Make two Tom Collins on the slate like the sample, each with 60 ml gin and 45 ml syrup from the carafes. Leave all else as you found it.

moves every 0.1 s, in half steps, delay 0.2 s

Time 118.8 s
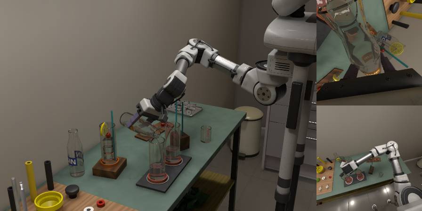C524 R474674589436576510433451444056e540621668

R504520498478500482500
R504520496476500482500
R506520494476500482500
R508516492476500480500
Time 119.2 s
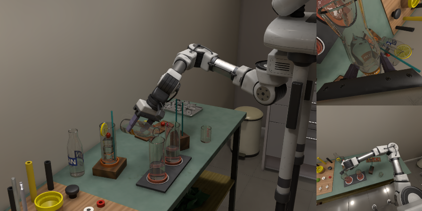C524 R475679588447585497427452452056e541628673

R508512490478500480500
R508510492478500482500
R508508492482500486500
R506504494486500488500
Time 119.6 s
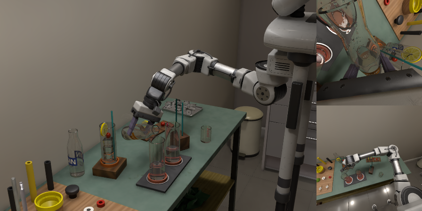C524 R476683586459590483420456460056e542635676

hold
R502498498496500498500
hold
hold
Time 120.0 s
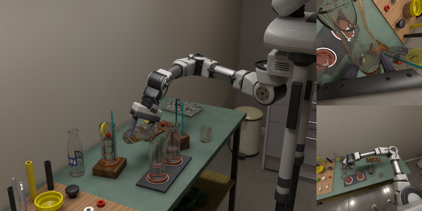C524 R477683585464591477417458462056e543638677

hold
hold
hold
hold
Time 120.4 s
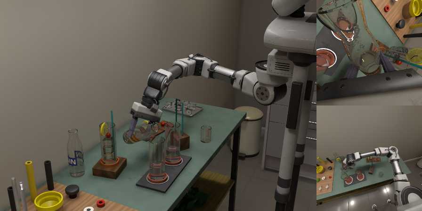C524 R477683585464590476417458463056e543638677

R498500508496502498500
R494504518492506496500
R487506532484512494500
R481508544476516492500
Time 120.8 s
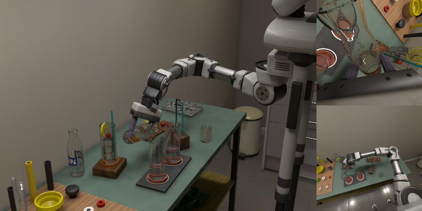C524 R477684587465590475416458465056e544640678

R477510554470520489500
R475512557468520489500
R475512557468520487500
R475512557468522487500
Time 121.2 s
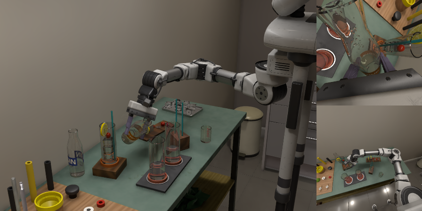C524 R472687597468587462410459485056e550649686

R475510557468522487500
R475510559468522489500
R475512559468520489500
R475512559468522487500
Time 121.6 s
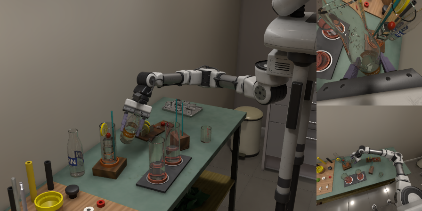C524 R467689609468579448406467507056e558660690

R473510559468522487500
R473510559468522487500
R475510559468520489500
R475510559470520489500
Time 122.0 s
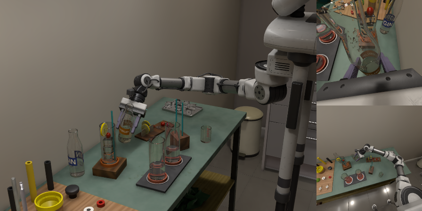C524 R462692619466570437406478526056e562668692

R475510557470520489500
R477512552472518489500
R483518540480514492500
R490524524488508494500
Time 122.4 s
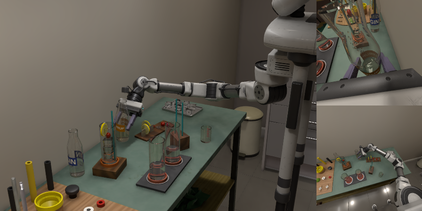C524 R457695632461556427410495543056e566678691

R494528510494504498500
R498524506498502500500
R500520504500502500500
R500516502500502500522
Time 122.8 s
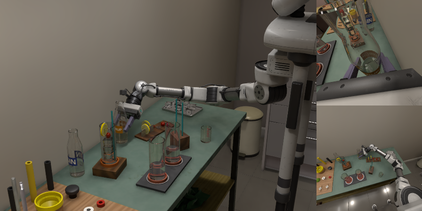C524 R455700635460553425412499547056e567682690

R500510500
hold
hold
R500500500
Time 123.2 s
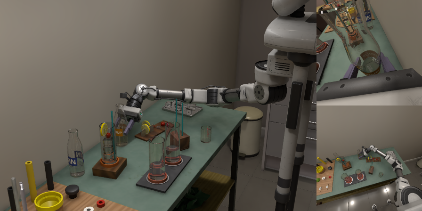C524 R455702635459553426412499548060e568683689

hold
hold
hold
R506492510
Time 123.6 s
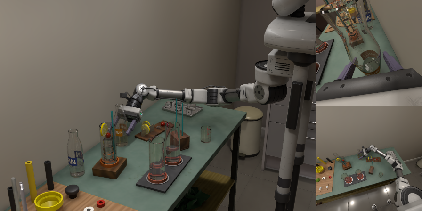C524 R455702636459553426412499548078e568683689

R514484522
R521472540
R529464553500500498470
R537462561502500498500
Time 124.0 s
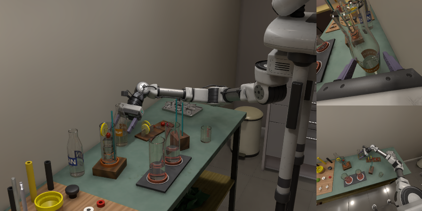C524 R457700640459553426412499548078e570682691

R545468561506500496500
R559482567514500492500
R574496574522500486500
R584504576526502483500
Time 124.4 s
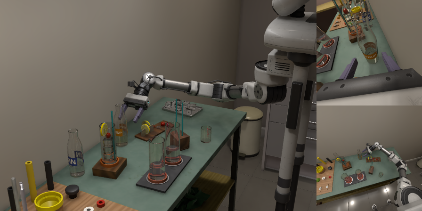C524 R465693651460556428412500548064e575679695

R588506576528502481500
R588506578530502481500
R588506578530502483500
R588508578530502483500
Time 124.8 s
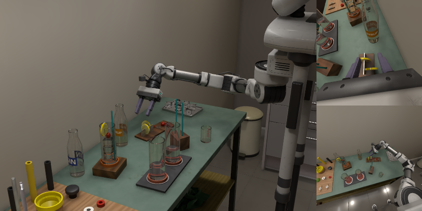C524 R484694669468575442413501550048e591669704

R588506578528502481500
R588506578528502481500
R588504578530502481500
R590504580530502483500
